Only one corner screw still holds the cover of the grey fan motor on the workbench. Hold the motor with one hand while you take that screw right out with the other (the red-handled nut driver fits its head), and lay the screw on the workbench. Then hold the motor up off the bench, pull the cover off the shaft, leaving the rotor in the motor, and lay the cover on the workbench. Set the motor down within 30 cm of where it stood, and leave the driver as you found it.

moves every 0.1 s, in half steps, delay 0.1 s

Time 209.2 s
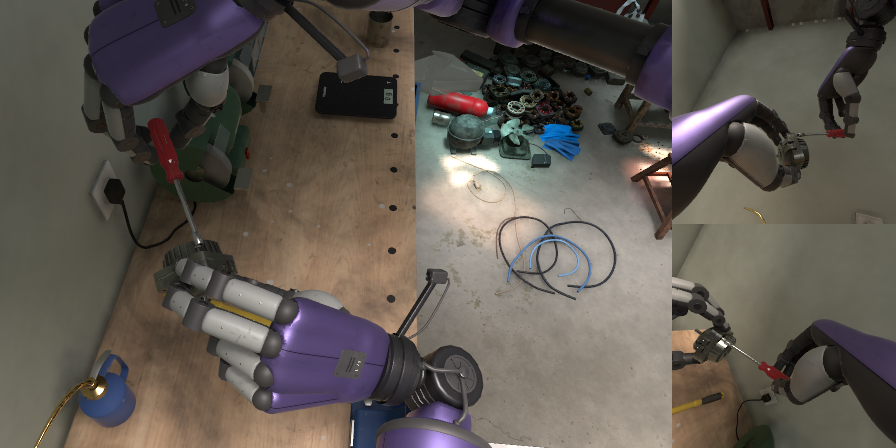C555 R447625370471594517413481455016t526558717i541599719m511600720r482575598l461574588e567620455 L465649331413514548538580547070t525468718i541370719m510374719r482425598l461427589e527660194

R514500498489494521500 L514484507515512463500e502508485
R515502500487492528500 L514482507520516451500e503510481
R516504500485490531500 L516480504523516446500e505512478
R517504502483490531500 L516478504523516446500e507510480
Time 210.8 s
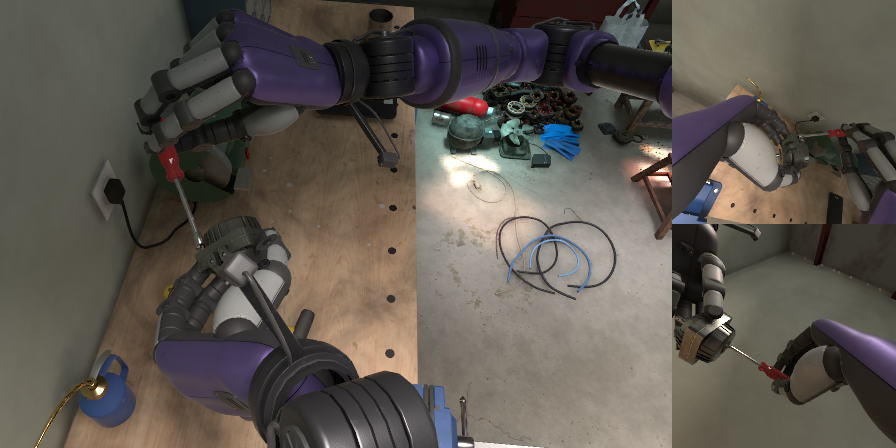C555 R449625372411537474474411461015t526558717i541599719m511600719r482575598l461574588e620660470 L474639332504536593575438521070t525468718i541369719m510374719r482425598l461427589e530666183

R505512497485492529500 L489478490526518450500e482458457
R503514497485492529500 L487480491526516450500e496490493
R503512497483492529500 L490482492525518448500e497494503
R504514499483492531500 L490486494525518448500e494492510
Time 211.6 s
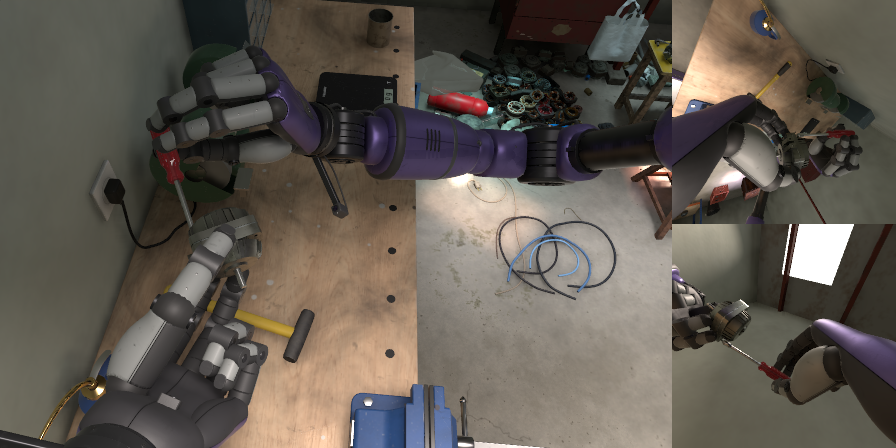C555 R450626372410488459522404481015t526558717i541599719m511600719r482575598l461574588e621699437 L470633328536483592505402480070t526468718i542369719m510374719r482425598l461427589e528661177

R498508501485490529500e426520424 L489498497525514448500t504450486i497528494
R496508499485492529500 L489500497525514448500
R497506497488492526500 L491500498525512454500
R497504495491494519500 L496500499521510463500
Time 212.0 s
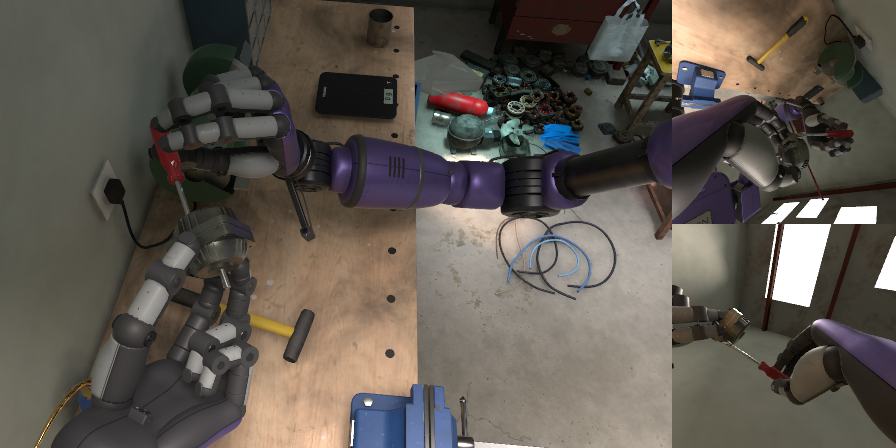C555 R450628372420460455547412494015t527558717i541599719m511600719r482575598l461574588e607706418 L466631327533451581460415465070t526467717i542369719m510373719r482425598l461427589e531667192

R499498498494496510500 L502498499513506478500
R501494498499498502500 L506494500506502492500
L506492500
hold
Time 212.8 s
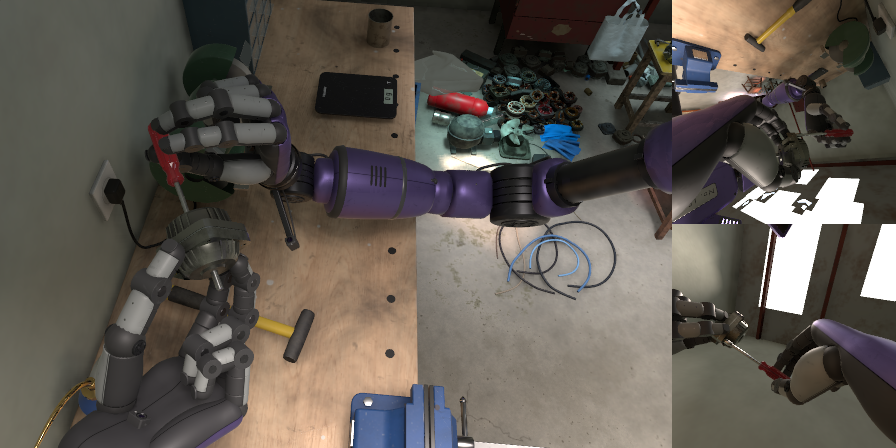C555 R449628372423456455551414497015t527558717i541599719m511600719r482575598l461574588e604705415 L466631326530443577451422461070t526467717i542369719m510373719r482425598l461427589e532669195

R504498501
R504498501
hold
hold
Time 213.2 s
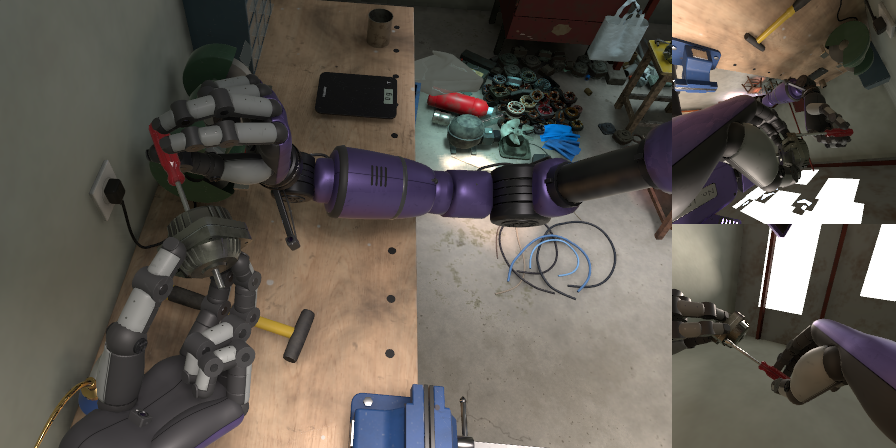C555 R450628372423456455551414498015t527558717i541600719m511600719r482575598l461574588e604706415 L466631327530443577451422461070t526467717i542369719m510373719r482425598l461427589e532669195

R501494504502502499500
R501494510501502498500
R499492513503502495500
R499494513504504493500 L504494501499498502500
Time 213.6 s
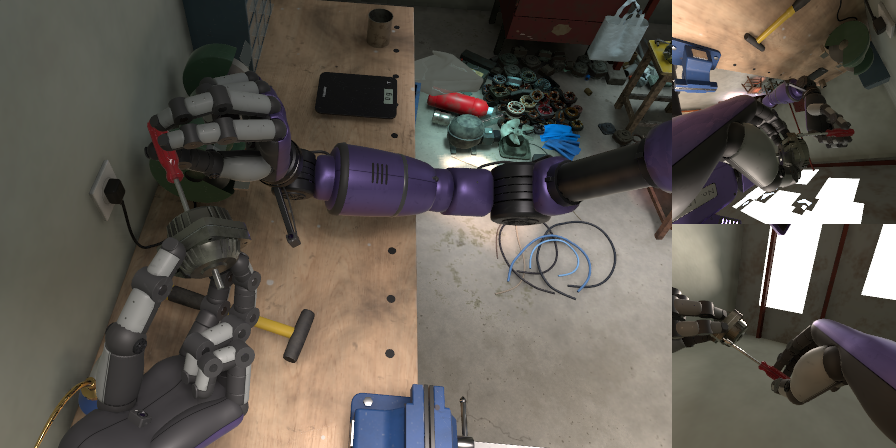C555 R449627373422458455549413496015t527558718i541600719m511600719r482575598l461574588e605705417 L466631327530443577451422461070t526467717i542369719m511373719r482425598l461427589e532669195

R500492508509506485500 L508492500492494519500
R505492503512508476500 L515490500485490537500
R509486502513510470500 L519486501478486549500
R512484499514512467500 L521486503474482557500
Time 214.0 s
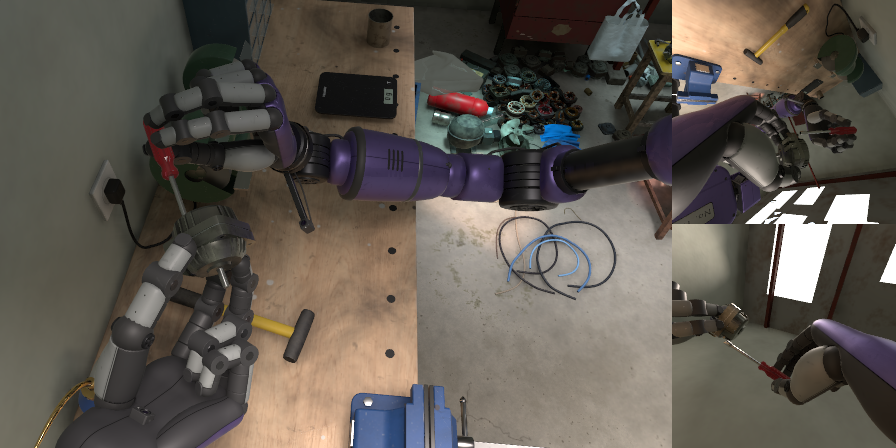C555 R447627374414475456533406487015t527558718i541599719m511600719r482575598l461574588e613703428 L468631328536458584473410466070t526467717i542369719m510373719r482425598l461427589e531667188

R510484499516512467500 L519488503472482559500
R508484498516512467500 L518494504474482557500
R508482498517510469500 L518496506473482555500
R507484496517510469500 L520498505473484555500
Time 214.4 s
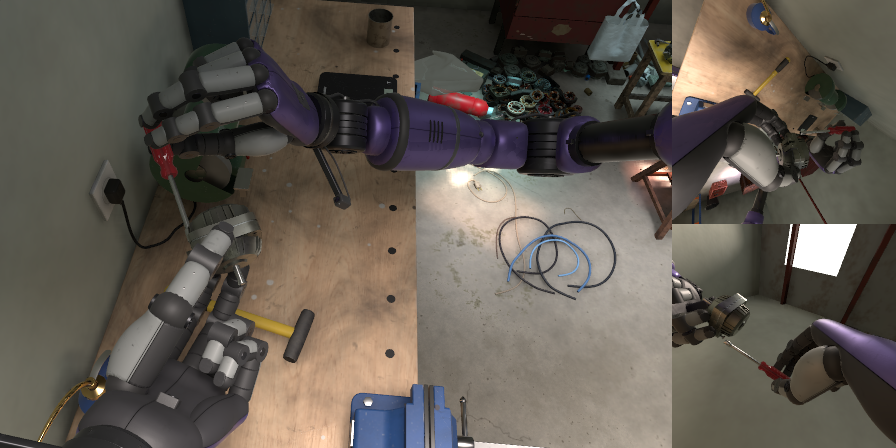C555 R447626374408501462509403476015t527558718i541599719m511600719r482575598l461574588e621696440 L471632330535487593513403482070t526467717i542369719m510373719r482425598l461427589e528662178

R508482498515510469500 L520498507474484557500
R505482497515510469500 L519500508476484556500
R503482497515508469500 L517504508476486552500
R503482497515508471500e458368577 L514504507477486547500e484466496
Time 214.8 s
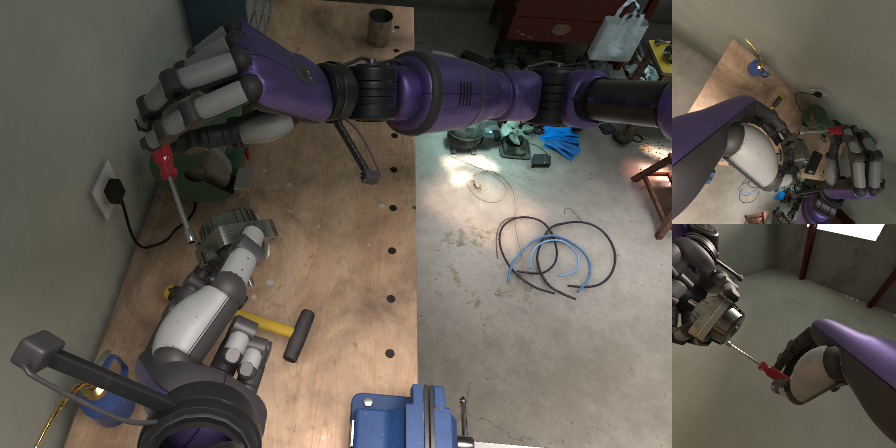C555 R447625373409531472480408465015t527558718i541599719m511600719r482575598l461574588e621671464 L474636331519521596558419506070t525467717i542369719m510373719r482425598l461427589e525654169

R504484499516506473500e456376559 L512506507479486545500
R504486499514506474500e453392541 L512506507480488542500
R504484499512504474500e449406526 L512506507480490541500
R501486498512504476500e446420514 L510508506481490538500
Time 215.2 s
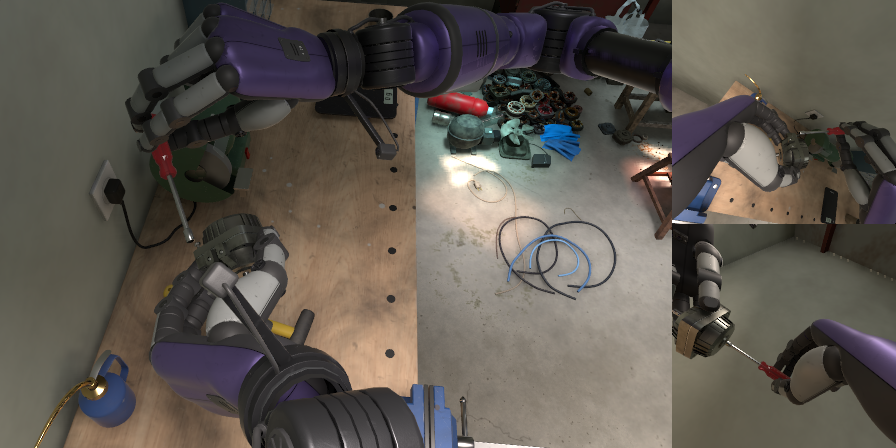C555 R447625373415549480461417459015t527558718i541599719m511600719r482575598l461574588e617653473 L474638332501537593578442522070t525467717i542369719m510373719r482425598l461427589e523649168

R498484494512502476500e438438500 L508508506483488538500
R498484492514500476500e430458487 L506510507483488538500
R497482490516500475500e422468477 L506512507482488540500
R497480490516504475500 L506512507480488542500
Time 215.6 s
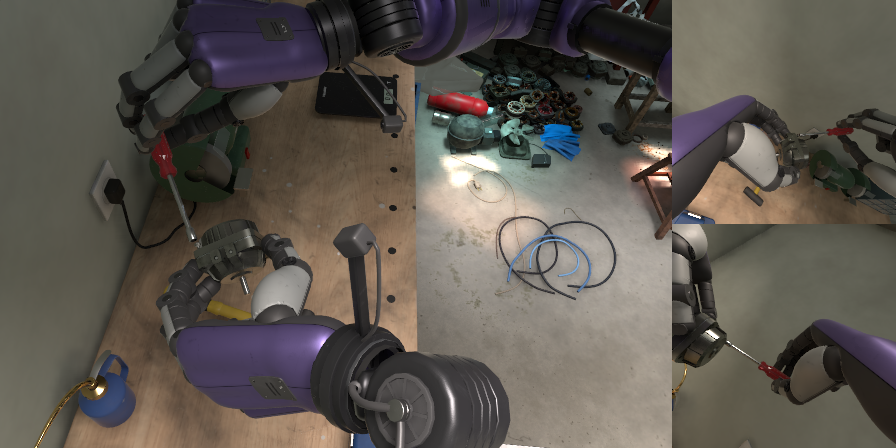C555 R446624373426566489445431452015t527558718i541599719m511600719r482575598l461574588e607639475 L473641333480546587589472536070t524467717i542369719m510373719r482425598l461427589e521646172

R496478486518506475500 L504512507479486545500
R498476486520508474500 L502516506476484550500e494492539
R500476485522510474500 L499516504477482554500e492488541
R502476485524512473500 L497516503475482554500e495490543
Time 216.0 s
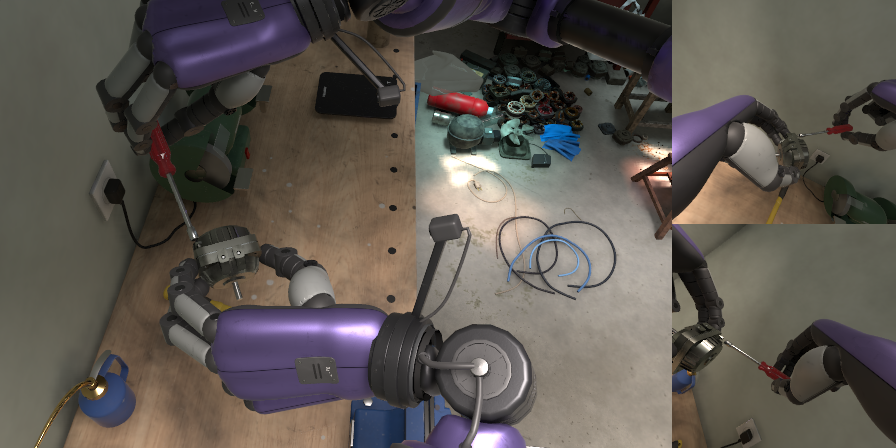C555 R445621371443582505429454447015t527558718i541599719m511600719r482575598l461574588e586627468 L471645333449545573586518548070t524467717i542369719m510373719r482425598l461427589e519642183

R502480485524516473500 L497518503475484554500e497494544
R503478487524518473500 L492514502475482554500e501502543
R505482488524520473500 L490514501475482554500e514538536
R506482490522524474500 L490512501477484554500e529576525
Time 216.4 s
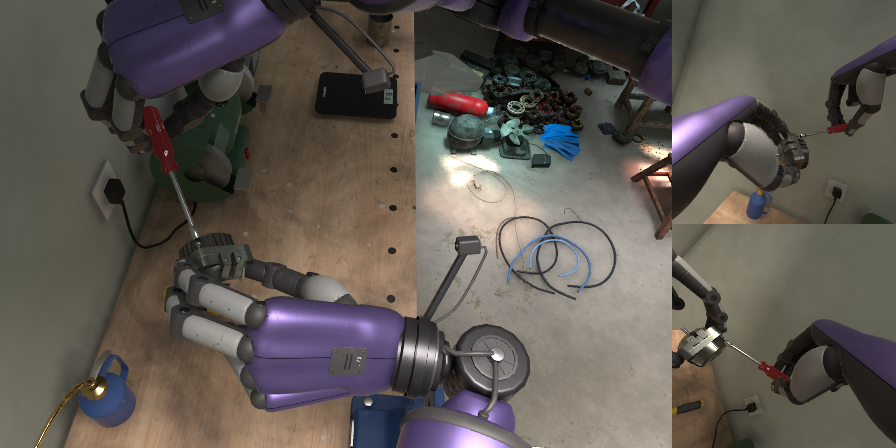C555 R447619371464590526415480452015t527558717i541599719m511600719r482575598l461574588e567615455 L468647332424531557562560550070t524467717i542369719m510373719r482425598l461427589e520643193

R508488492519524476500 L491514498480486549500e536588511
R508490492516520481500 L495508495484488541500e536580503
R507492496511512489500 L497504497491494527500e526556497
Lt507450486
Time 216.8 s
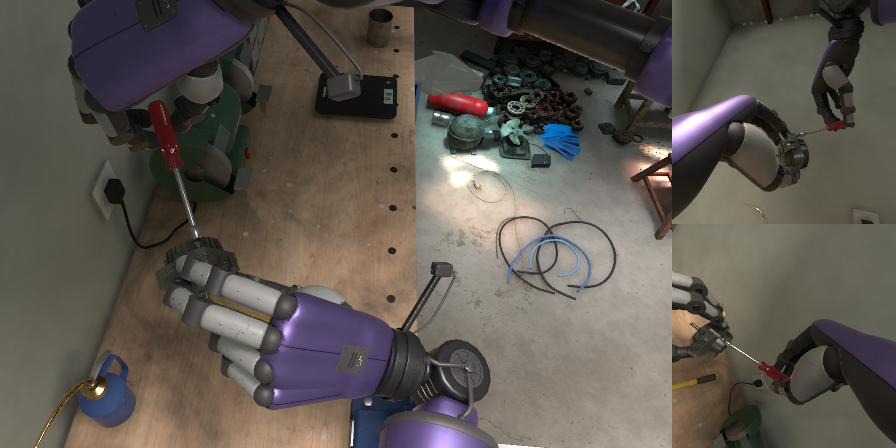C555 R449618371482590540407498463015t527558717i541599719m511600719r482575598l461574588e555606443 L465648331412513546536582545070t524468717i542369719m510374719r482425598l461427589e526658195

R504496501500500500500
hold
hold
hold
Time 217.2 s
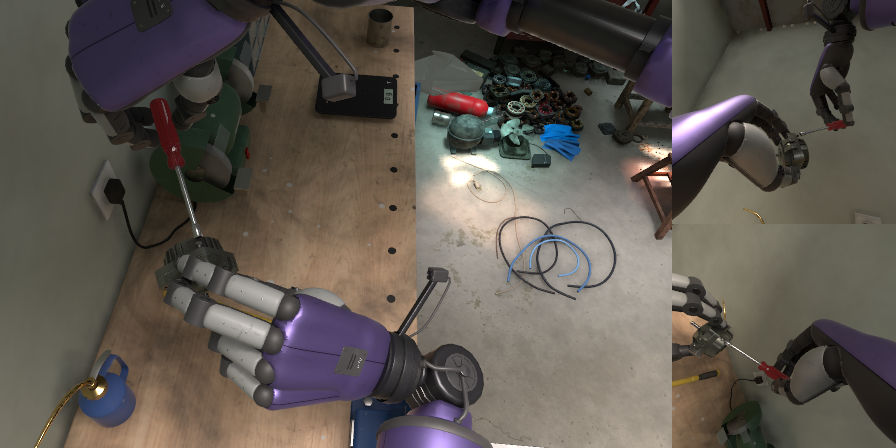C555 R449617371483590540407498463015t527558717i541599719m511600719r482575598l461574588e555605443 L465648331413512547536582545070t524468717i542370719m510374719r482425598l461427589e526659195

hold
R504496499 L501496498
L501496498501498502500
R503496497
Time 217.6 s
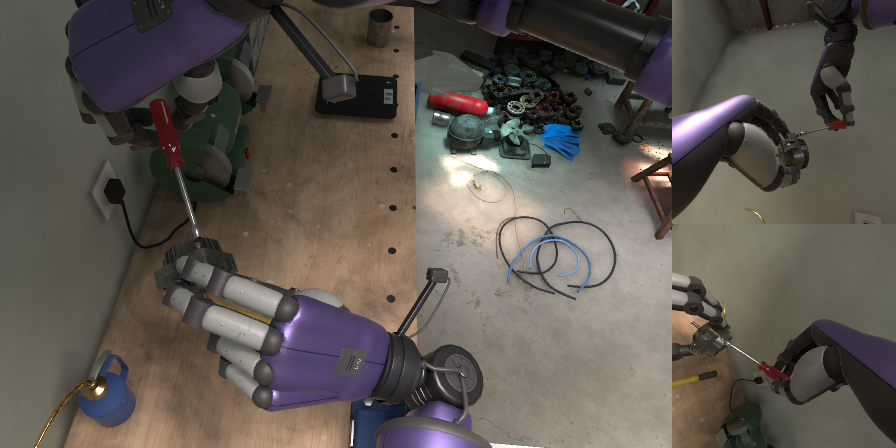C555 R449617371483590540407498463015t527558717i541599719m511600719r482575598l461574588e555605443 L464648331413512547536582545070t524468717i542370719m510374719r482425598l461427589e526659194

Lt508450486
hold
hold
R505498495 L506494500
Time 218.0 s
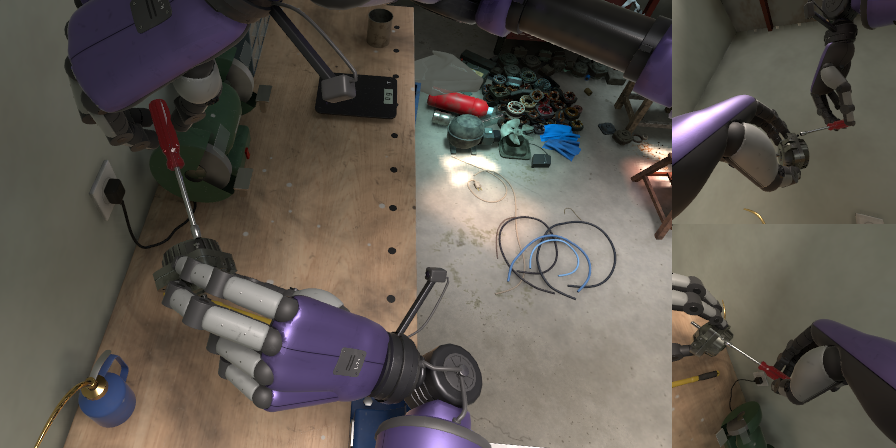C555 R449617371483590540407498463015t527558717i541599719m511600719r482575598l461574588e554605443 L464648331412512547535582546070t526468717i542369719m510374719r482425598l461427589e527659195

R506498490501502502500
R508498490499502504500
R508500492499500504500 L504496501
R505504497499498502500t506544482i495476490m498479489
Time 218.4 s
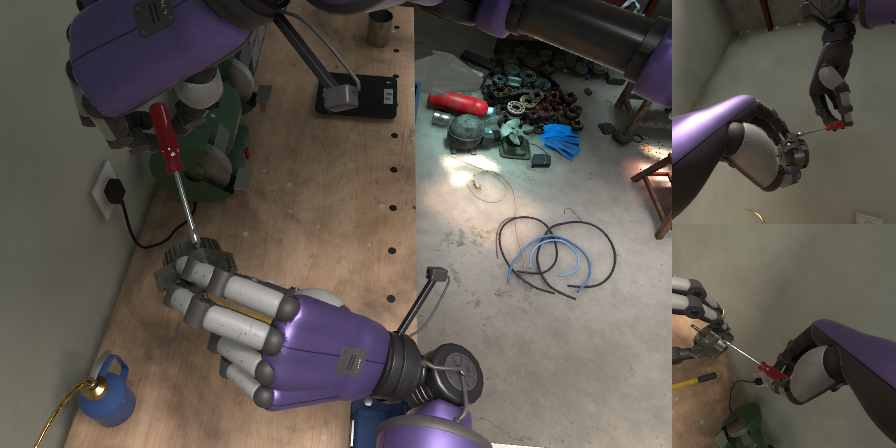C555 R449618369481590540407496464015t527558717i541599719m511600719r482575598l461574588e554606443 L465648331412512546535582546070t526468717i542369719m510374719r482425598l461427589e527659195

R504510499499496502500
R502510499497496503500
R500508500497498503500
R499508504490496503500
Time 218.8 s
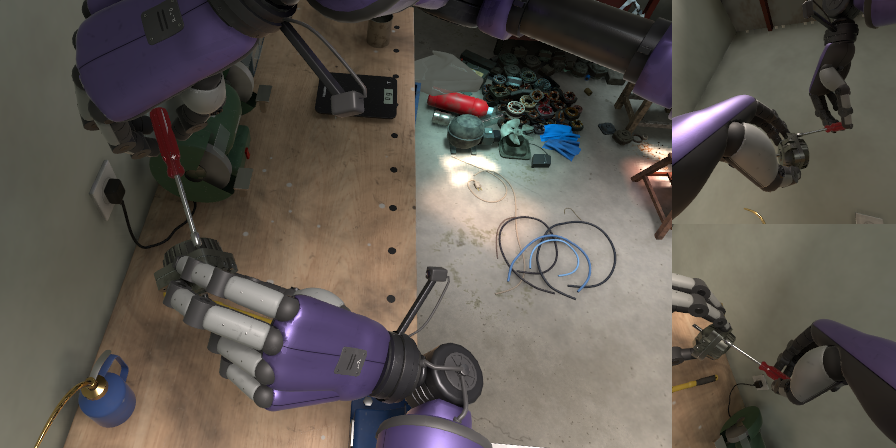C555 R449620369478590538408494462016t526558717i541599719m510600719r482575598l461574588e556608444 L465648331412512546535582546070t526468717i542370719m510374719r482425598l461427589e527659195

R500510506484494502500
R499516511479492499500
R497516513477492500500
R498512509483494505500
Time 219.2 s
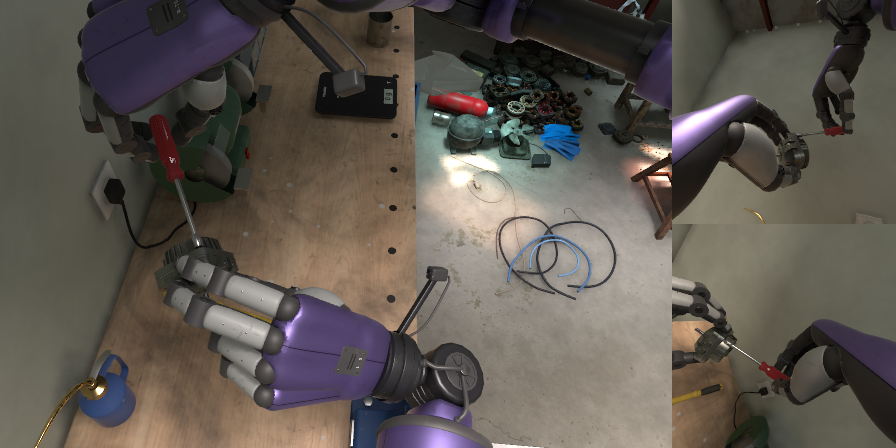C555 R448623370477594526410489458015t526558717i541599719m509600719r482575598l461574588e560613449 L465648331412512547536582545070t526468717i542369719m510374719r482425598l461427589e527659195

R503506503488496509500 L504496499501500498500
R508502500491496515500e523530517 L508492500505502488500
R511498501492496519500e531532523 L512490499510506477500
R512498505490494523500e543540530 L517486502517512462500
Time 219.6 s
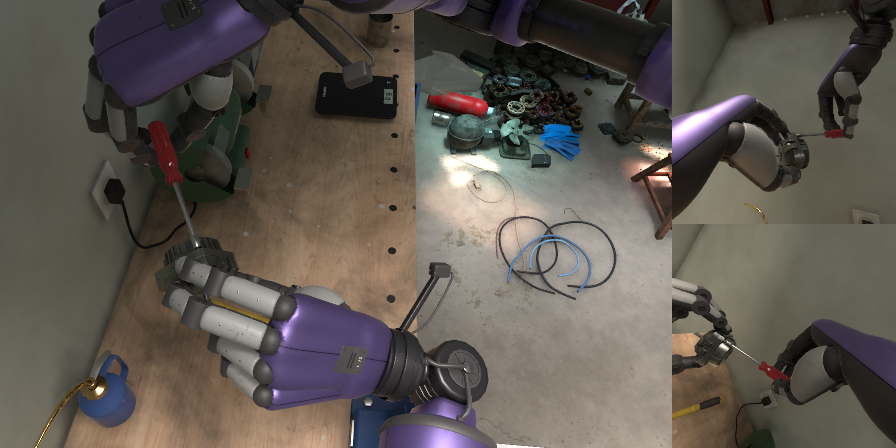C555 R447625370467593516413477456015t526558717i541599719m509600719r482575598l461574588e570620457 L465648332415519549544576548070t526468717i542369719m510374719r482425598l461427589e527660194

R512500505487492528500 L516484500523516453500
R512502507485492531500 L515480500525516448500e508518477
R514502507483492531500 L515480500525516448500e507514480
R512504507483490531500 L514478498524514450500e505512480
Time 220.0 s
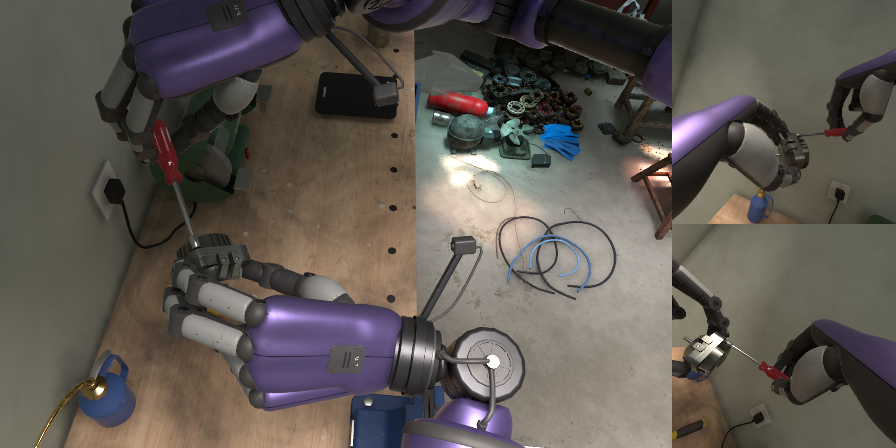C555 R448625370447584504424454454015t526558717i541599719m509600719r482575598l461574588e586629467 L469647333434540564575543551070t526468717i542369719m510374719r482425598l461427589e529664190

R510506508485490531500 L511478495524514450500e505510480
R510506506485490531500 L509478496524516450500e508510481
R510506506485492531500 L507478494525516452500e508510481
R510506506485492529500e547544506 L507478494523514455500e504508484
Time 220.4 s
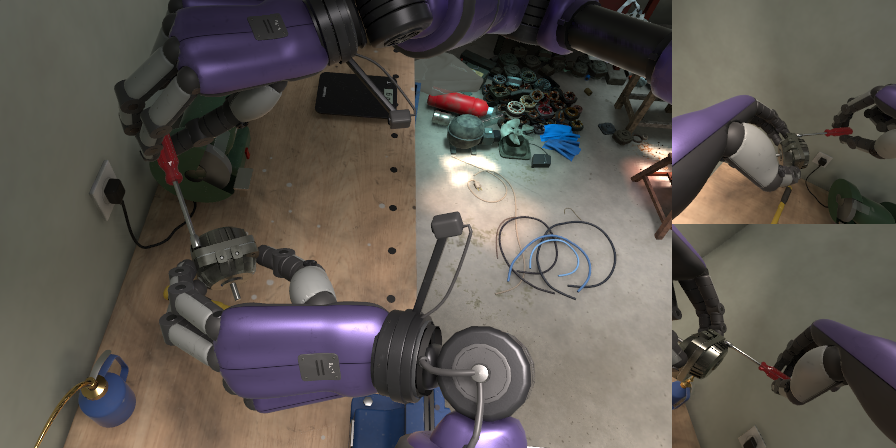C555 R448624370428569492441433455015t526558717i541599719m509600719r482575598l461574588e603638473 L472644333461549578590500545070t526468717i542369719m510374719r482425598l461427589e530666187

R508508506486492526500e537546499 L505480495521512455500t506450487m500522492e503508489
R505506505488492526500e526558487 L500482494520512458500e504506493
R505508505488494524500 L498482494518512460500e504506493
R505508505488494524500 L498484492518512460500e505508497
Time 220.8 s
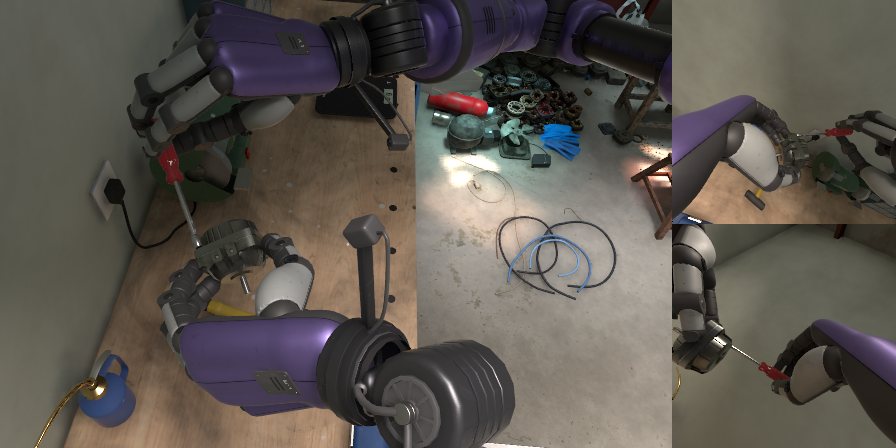C555 R449625371417553481459419458015t526558717i541599719m509600719r482575598l461574588e615649474 L473641333486546588587463533070t526468717i542369719m510374719r482425598l461427589e531667186

R505510505486494526500e511596456 L498484492522514457500e499500490
R503510505485494529500e507608442 L496486493523514455500e486472462
R503512503485494529500 L491486490522514451500e473448439
R501514502485494529500 L488484487524516448500e474446443
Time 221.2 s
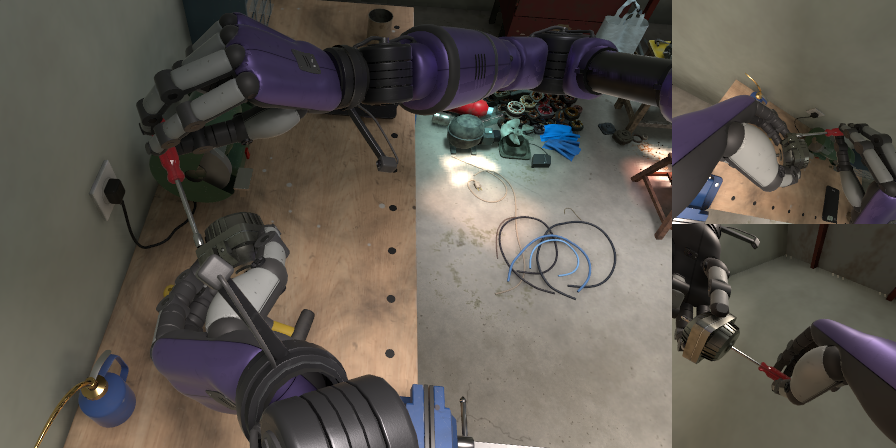C555 R449625371410532471480409464016t525558717i541599719m509600719r482575598l461574588e622669465 L474638333510531594569430516070t526468717i542369719m511374719r482425598l461427589e528662180

R501514502485494529500 L488484485524516448500e488474472
R501512504483494529500 L488486487524516450500e494484487
R501510504483494531500 L487492491524516450500e496492501
R499512502485494531500 L485496491524516450500e500506523
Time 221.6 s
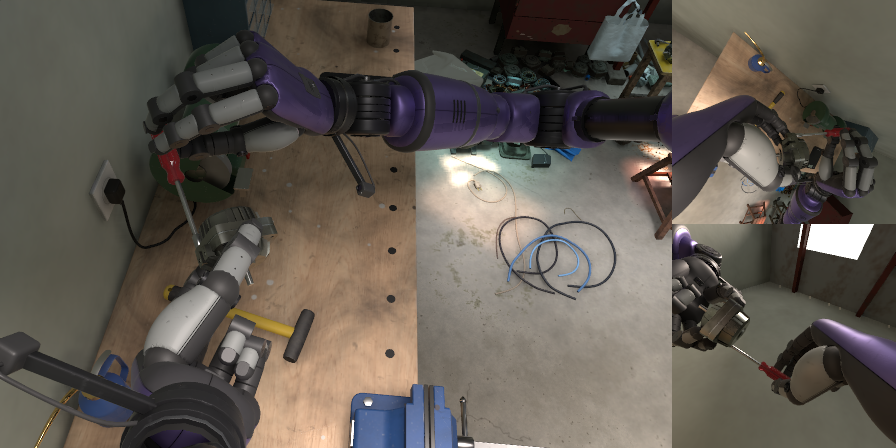C555 R450625372407507463504404473015t526558717i541599719m509600719r482575598l461574588e624691447 L473633331530506595536407494070t526467717i542369719m511373719r482425598l461427589e527658174

R496514501485492529500m500481490 L485500490524516448500
R496510501483492529500 L486500493525514448500
R496510501483492529500 L488500495525514448500
R496508499485492529500 L491502496526514450500
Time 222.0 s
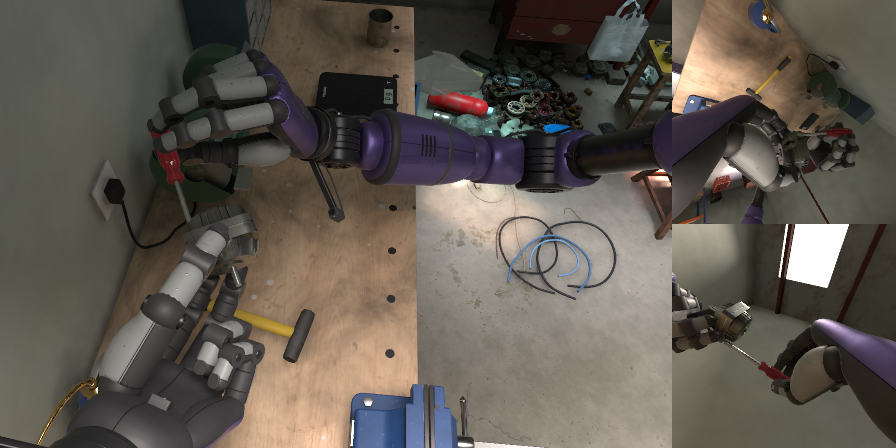C555 R450627372412481457528405485015t527558718i541599719m510599719r482575598l461574588e617703429 L469631328538475589494403475070t526467717i542369719m511373719r482425598l461427589e529663183

R494508500487492528500 L489506497526514450500
R494508500486492526500 L491506498524514450500
R495506497489492521500 L494506500520512458500
R497502497491494515500 L499504502515508471500
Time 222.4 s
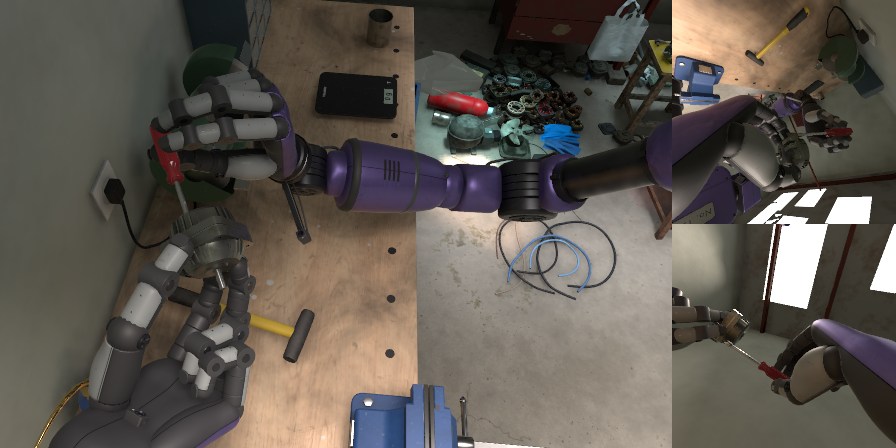C555 R450628372421458455548413496015t527558718i541599719m510599719r482575598l461574588e606706417 L466631326532448579456418463070t527467717i542369719m511373719r482425598l461427589e531667194

R499496496495498505500 L504498501507502488500
L507496502501500498500
Lt504450487
hold
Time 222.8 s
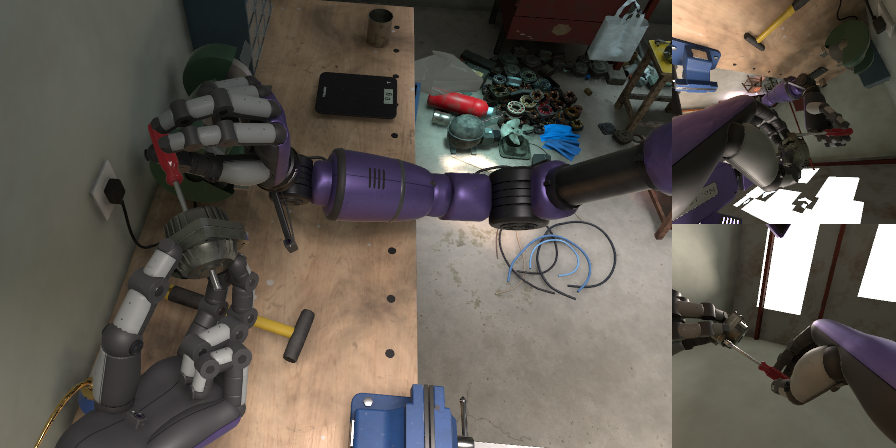C555 R449627372423455455551414499016t526558718i541599719m511600719r482575598l461574588e603706414 L465631326530443576451422461070t526468717i542369719m511374719r482425598l461427589e532668197

hold
hold
R504496499 L507496502
R502496501
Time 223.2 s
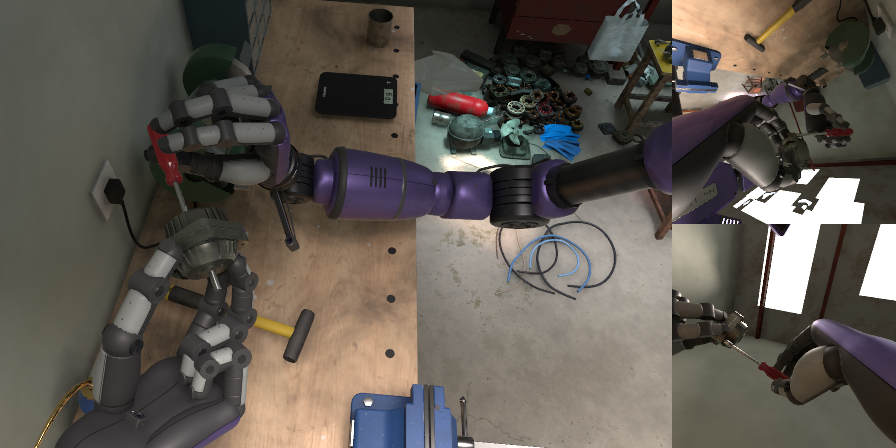C555 R449628372423456455551414498016t526558718i541599719m511600719r482575598l461574588e604706415 L465631326530443577451422461070t526468717i542369719m511374719r482425598l461427589e532668197

hold
hold
hold
R501494504500502500500
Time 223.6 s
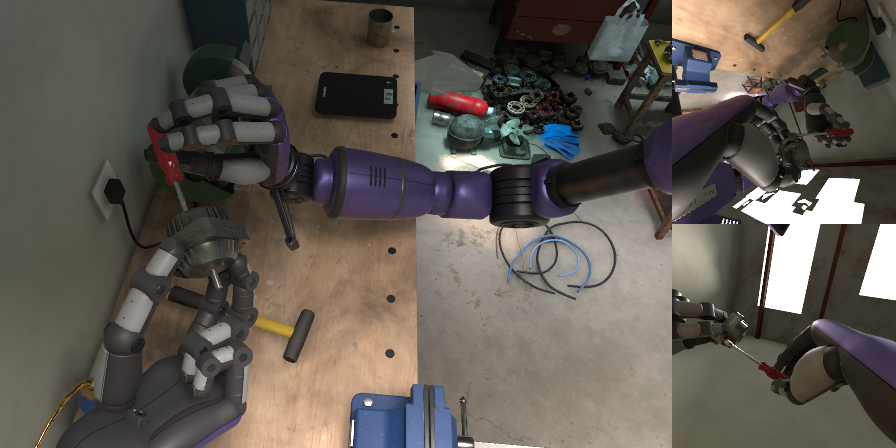C555 R449628372423456455550414498016t527558718i541599719m511600719r482575598l461574588e603706415 L465631327530443577451422461070t526468717i542369719m511373719r482425598l461427589e532669197

R501492510501502498500
R499492513503502495500
R499492513504504491500 L506496500499500502500
R500492508506508484500 L511492501492494519500
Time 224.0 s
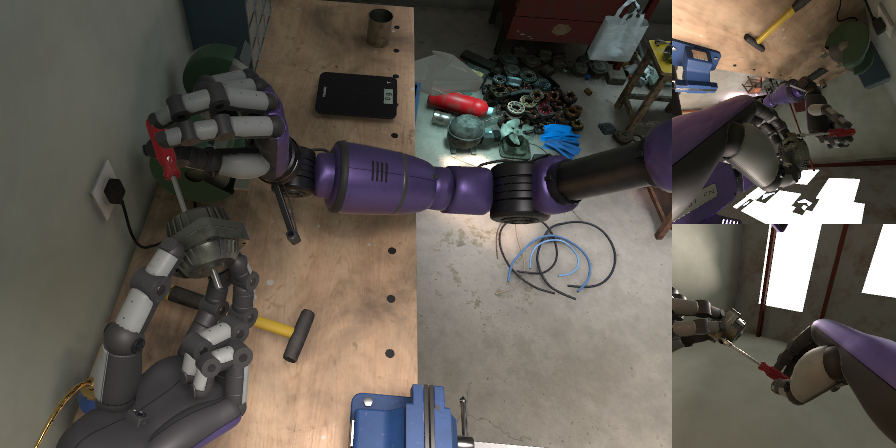C555 R448627374421459455548412497016t527558718i541599719m511599719r482575598l461574588e604705417 L465631327530444577451422462070t526467717i542369719m511373719r482425598l461427589e532669197

R505490505510508477500t505545482 L513488501485488537500
R510488499513510470500 L519484501478484551500
R510484499514512467500 L519486503474484557500
R510486497516512467500 L520488505472482557500
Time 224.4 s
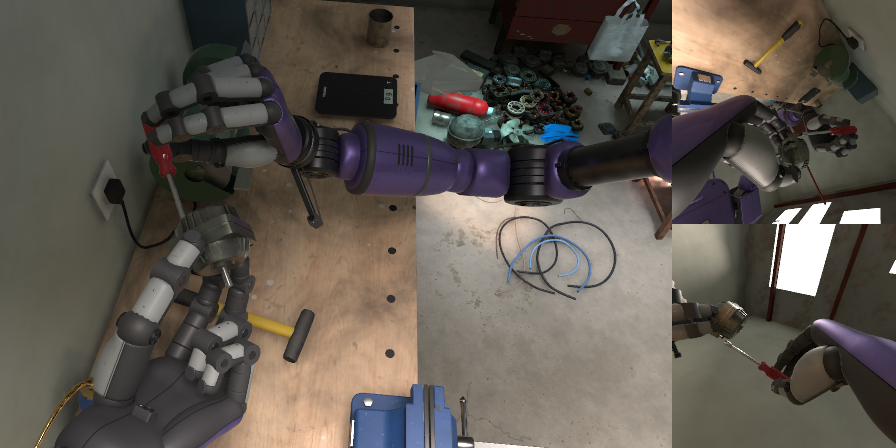C555 R447626374411482458526405485015t526558718i541599719m511600719r482575598l461574588e616702430 L469631328537467587485406470070t526467717i542369719m511373719r482425598l461427589e530666186

R508484500516510467500 L518492504474482557500
R508484500517510469500 L520494505474484557500
R508484498517510469500 L520494505474484557500
R507484496516510467500 L519496508474484557500
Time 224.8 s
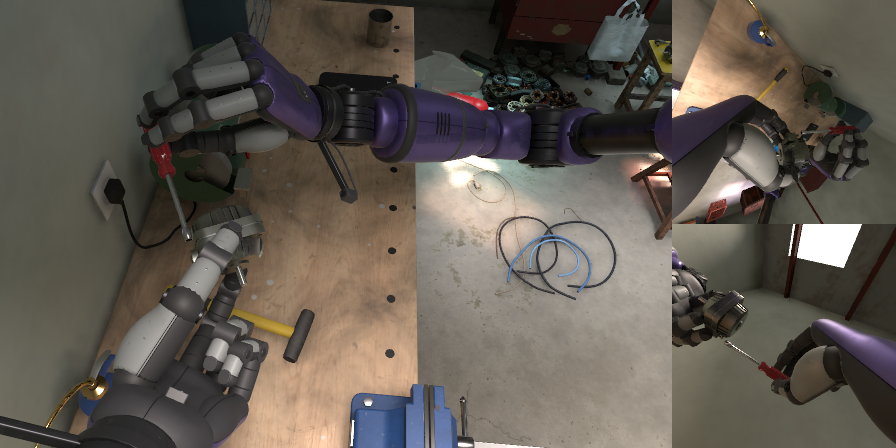C555 R446626374407511465499404473015t526558718i541599719m511600719r482575598l461574588e622689449 L472633330532500595529405490070t525467717i542369719m511373719r482425598l461427589e527660175

R505482497514510467500 L519500508476484556500
R503482497515508469500 L517502508476484552500e484462488
R503482497515508471500e458368575 L514506507476484550500e486466493
R504482499515508471500e456376559 L514506507477486547500e488472503
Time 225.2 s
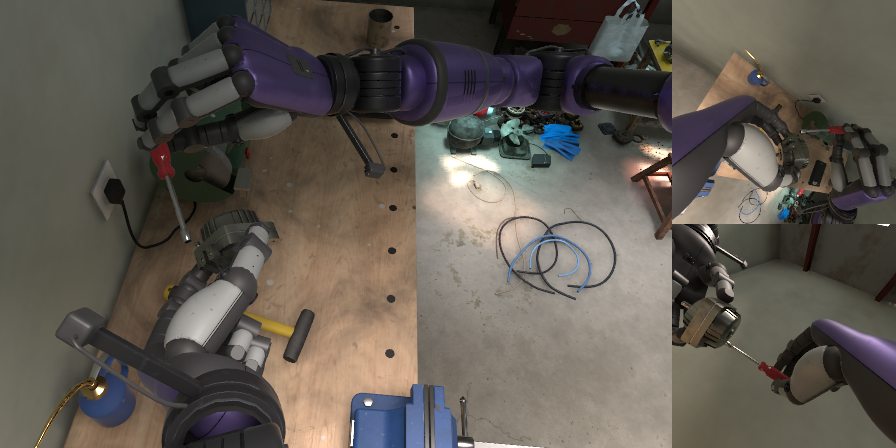C555 R446625373410534473476409465015t526558718i541599719m511600719r482575598l461574588e621671463 L473636332516525596562422510070t525467717i542369719m511373719r482425598l461427589e525654170

R504486499513506472500e451392540 L514506507479488545500e490480509
R503486497514504474500e446408524 L512506507480488542500e490484515
R499486496514502476500e441424511 L508508508482488540500e491486519
R498486494514502476500e435442498 L508510508481490538500
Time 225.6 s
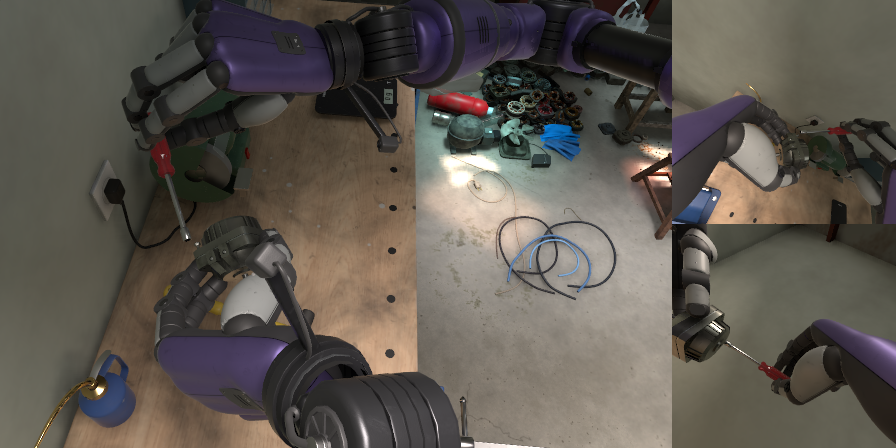C555 R446624373419557484453422458015t526558718i541599719m511600719r482575598l461574588e612645474 L474640332492543590584455529070t525467717i542369719m511373719r482425598l461427589e522648172

R498484492514502476500e428460486 L508508506482490540500
R497482490516502475500e422468477 L506510507482488542500
R497480488516502475500e413464469 L506512507480486542500
R497476488518506475500 L503512505477484547500
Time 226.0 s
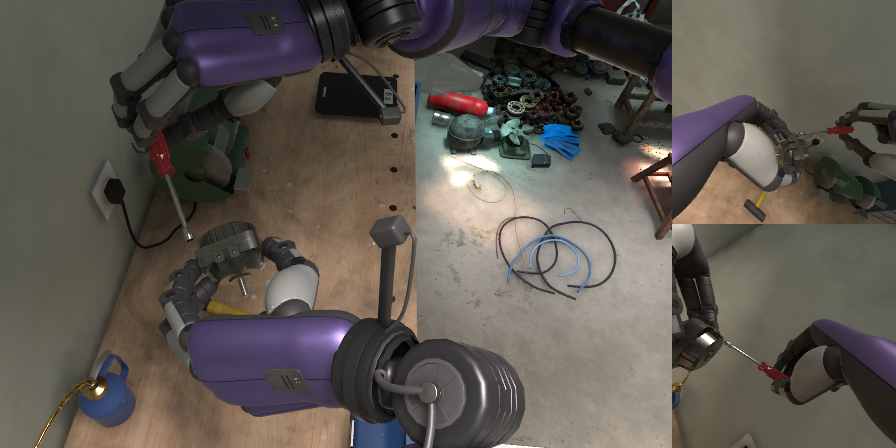C555 R445623373432573494438439451015t526558718i541599719m511600719r482575598l461574588e599636472 L473643333469548582590489542070t524468717i542369719m511373719r482425598l461427589e521645177

R498478486522508474500 L502514508476484550500
R500478485523512471500 L500516506476484552500e494492541
R502478485523514471500 L497516505477484554500e494490539
R503478487524516473500 L494516502476484556500e496490540
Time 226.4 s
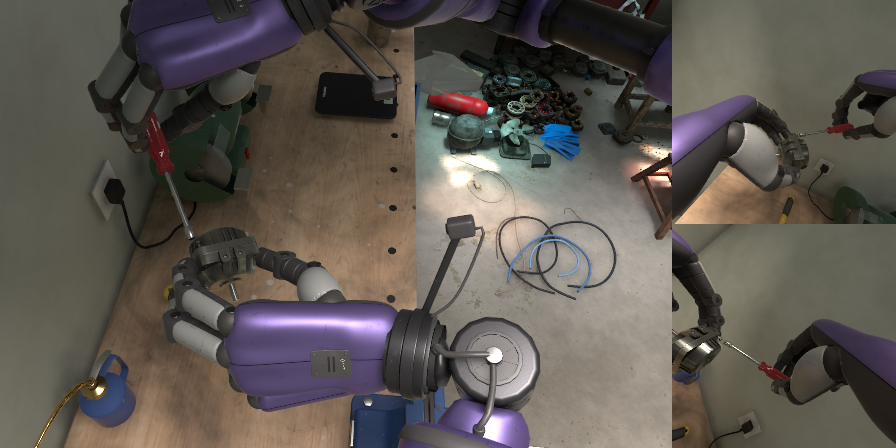C555 R445621371450586512423462448015t526558718i541599719m511600719r482575598l461574588e579625463 L470646333440543568580532550070t524468717i542369719m511373719r482425598l461427589e519642187

R505480486524518473500 L494516502476484556500e505510542
R507480488522522474500 L490510501476482556500e519550532
R508484490522524474500 L489514499476482552500e535586522
R506488492519522478500 L491510498481486546500e537588509
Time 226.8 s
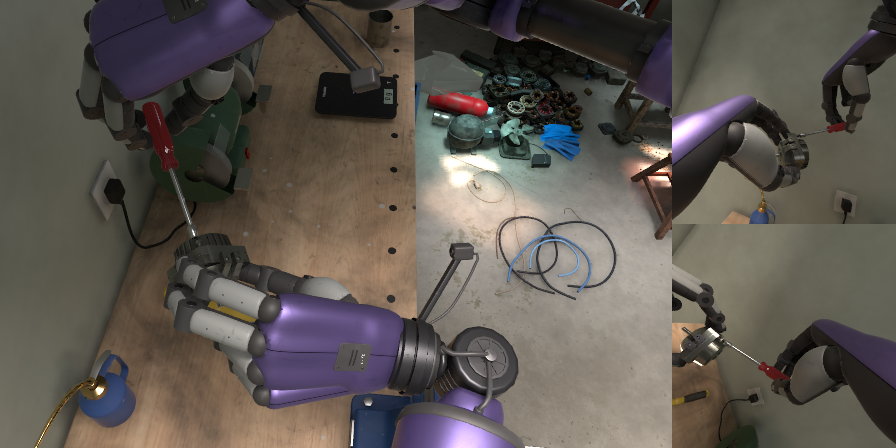C555 R447618371472590532411487457015t526558718i541599719m511600719r482575598l461574588e561612449 L466647332418524551551571549070t524468717i542370719m511374718r482425598l461427589e522650195

R507490494514518484500 L495508497485490537500t508450486e535574499
R508494498508510492500 L499504498494496522500e524548496
hold
hold
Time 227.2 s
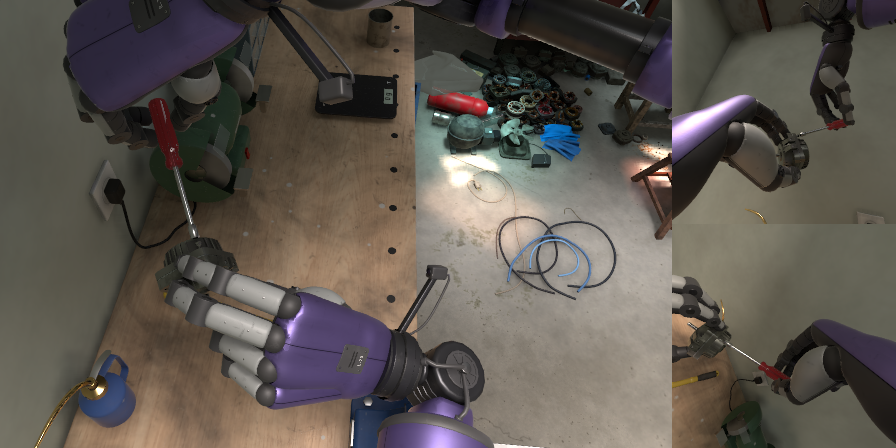C555 R448617371483590540406498465015t526558718i541599719m511600719r482575598l461574588e554606443 L465648331412512546534582545070t525468717i542370719m511374718r482425598l461427589e527660196

hold
R501498498
hold
R503496497m499482491
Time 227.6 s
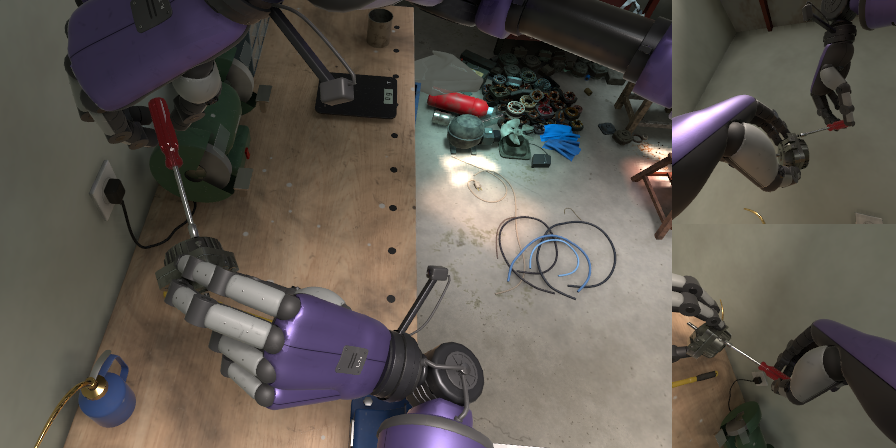C555 R448618371482590540407497464015t526558718i541599719m511600719r482575598l461574588e554606443 L465648331412512546535582546070t525468717i542370719m511374718r482425598l461427589e527660195

L502496499
hold
L503496497
hold
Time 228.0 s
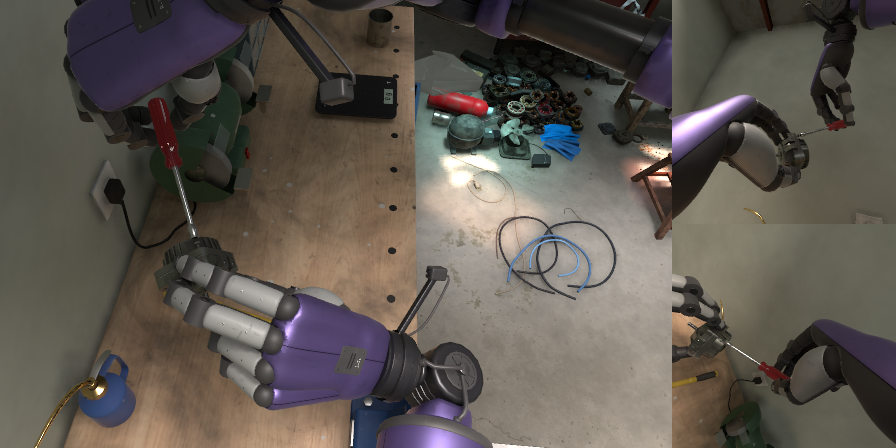C555 R448617371482590540407497464016t526558718i541599719m511600719r482575598l461574588e554606443 L465648331412512546536582546070t525468717i542370719m511374718r482425598l461427589e527660195

hold
R509498494499500498500
R511500489498500499500 L501496498501500502500
R511498487
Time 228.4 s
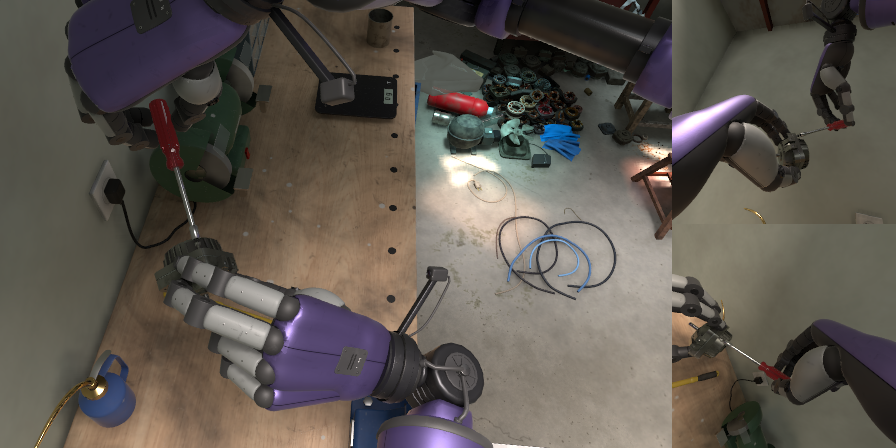C555 R449618370483590539407498464016t526558718i541599719m511600719r482575598l461574588e554607442 L465648331412512546535582546070t525468717i542370719m511374718r482425598l461427589e527660195

R508498492499498504500
R505502495499498504500
R504510499497498503500
R502512499497498503500
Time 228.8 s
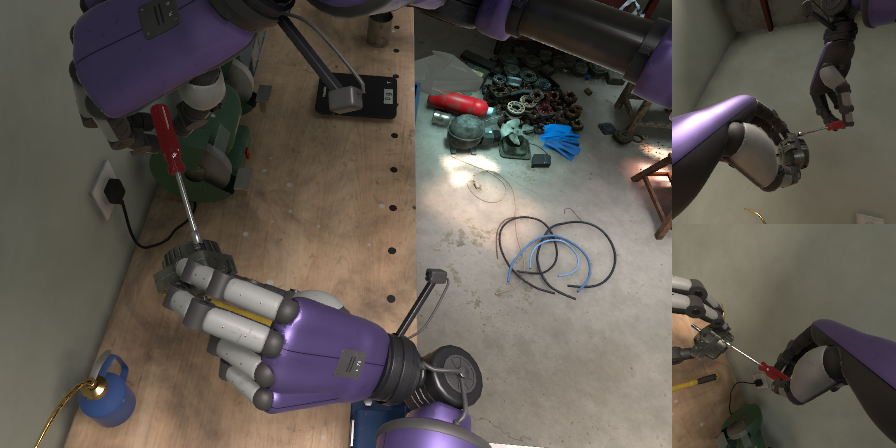C555 R449618369480590539407495464016t526558717i541599719m511600719r482575598l461574588e555608443 L465648331412512546535582546070t525468717i542370719m511374718r482425598l461427589e527660194

R502510499497496503500
R502508501492494502500
R502512506485492500500
R498518509479492499500
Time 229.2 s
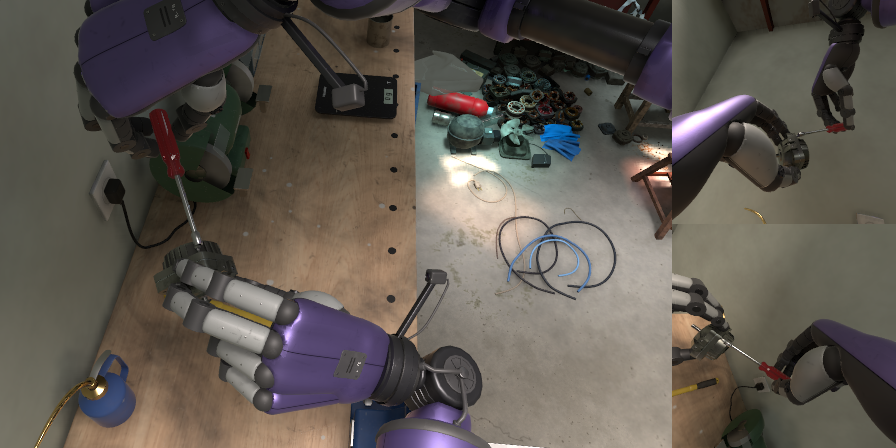C555 R448621369477591534408492461016t526558717i541599719m511600719r482575598l461574588e557611446 L465649330412512546535582546070t525469717i542370719m511374718r482425598l461427589e527660194

R496520509477492500500
R499516504480492503500
R506508500486494508500 L505492503500502500500
R510500497491496513500 L507490502504504491500
